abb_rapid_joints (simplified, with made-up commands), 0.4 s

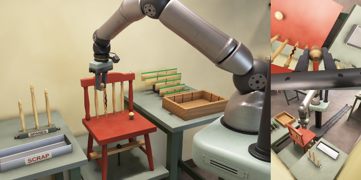R joints -33 49 -40 79 35 59 -21, 661 103 245, 8 2 -100, -15 99 0, 28. Torso joints 585. Base. Camera -215 820 585, 65 -70 -30, -74 -68 -1
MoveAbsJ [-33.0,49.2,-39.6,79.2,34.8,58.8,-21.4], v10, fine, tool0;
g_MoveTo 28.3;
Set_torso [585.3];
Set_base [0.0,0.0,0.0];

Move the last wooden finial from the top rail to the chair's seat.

MoveAbsJ [-31.1,56.9,-35.9,80.8,39.7,50.3,-24.6], v300, fine, tool0;
g_MoveTo 22.5;
Set_torso [586.1];
